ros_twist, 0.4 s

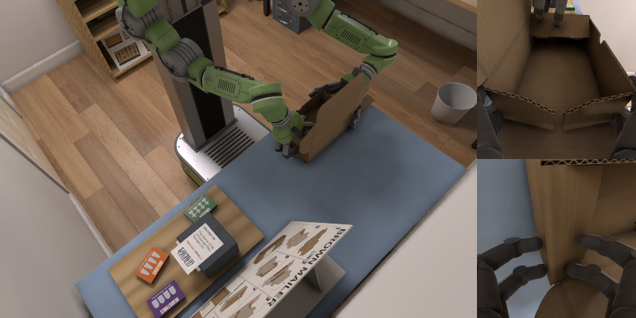R 543 -62 50, 23 31 -92, -1 95 32, 37, tips 18 -22 131, 18 31 135, -18 20 130, -18 -20 130. L 520 117 29, 1 -93 -37, -100 -1 0, 126, tips 18 85 139, 18 -82 142, -18 -78 144, -18 83 142. Base. Camera 903 -532 939, -44 29 -85, 67 74 -9

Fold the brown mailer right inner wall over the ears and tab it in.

right_twist: {linear: {x: 0.010, y: -0.014, z: -0.030}, angular: {x: -0.64, y: -0.59, z: -0.09}}
right_gripper: {position: 0.029}
right_thumb: {thumb_x: 0.001, thumb_y: 0.002, thumb_z: -0.003}
right_index: {index_x: 0.000, index_y: -0.012, index_z: -0.007}
right_middle: {middle_x: 0.000, middle_y: -0.005, middle_z: 0.000}
right_ring: {ring_x: 0.000, ring_y: 0.004, ring_z: -0.003}
left_twist: {linear: {x: -0.001, y: 0.010, z: 0.000}, angular: {x: 0.00, y: 0.00, z: 0.00}}
left_gripper: {position: 0.126}
left_thumb: {thumb_x: 0.000, thumb_y: -0.016, thumb_z: 0.006}
left_index: {index_x: 0.000, index_y: 0.030, index_z: 0.012}
left_middle: {middle_x: 0.000, middle_y: 0.034, middle_z: 0.015}
left_ring: {ring_x: 0.000, ring_y: -0.030, ring_z: 0.012}
cmd_vel: {linear: {x: 0.000, y: 0.000}, angular: {z: 0.000}}
